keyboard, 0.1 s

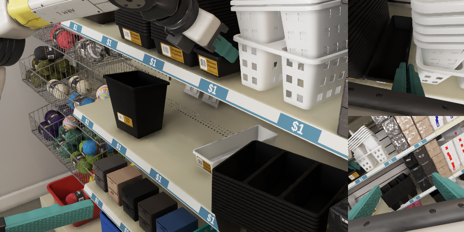R -88 340 370, 87 7 49, 45 29 -84, 110. L 94 254 788, 59 61 53, 58 14 -80, 4. Camera 614, -1 43 90, 100 3 0

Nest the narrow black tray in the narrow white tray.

R> a1 L> a1 r1 s1 x4
